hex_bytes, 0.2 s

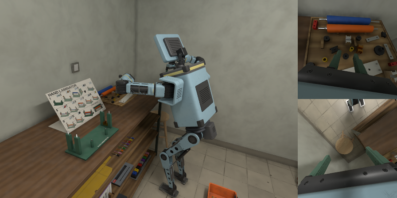R 261 499 1796, -1 100 0, -74 0 -67, 110. L -259 619 1582, -54 71 45, 65 0 76, 38. Base. Camera 719, 2 41 91, 100 -5 0

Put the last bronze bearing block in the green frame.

80080080080080080000089B9A295E7DB7F4829A84800800800
